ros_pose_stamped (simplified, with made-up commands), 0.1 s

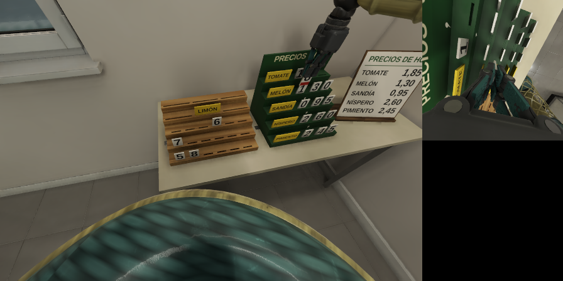R 792 -166 278, -1 1 -100, -87 -50 1, 4. Base. Head 18 53. Camera 121 22 602, 57 19 -80, 31 -95 0
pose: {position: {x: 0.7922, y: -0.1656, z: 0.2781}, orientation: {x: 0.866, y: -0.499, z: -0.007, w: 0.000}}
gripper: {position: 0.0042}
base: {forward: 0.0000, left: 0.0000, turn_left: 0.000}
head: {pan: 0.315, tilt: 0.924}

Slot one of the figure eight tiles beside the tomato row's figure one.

pose: {position: {x: 0.8417, y: -0.1873, z: 0.2898}, orientation: {x: 0.866, y: -0.500, z: -0.002, w: 0.000}}
gripper: {position: 0.0000}
base: {forward: -0.0001, left: 0.0000, turn_left: 0.000}
head: {pan: 0.316, tilt: 0.923}
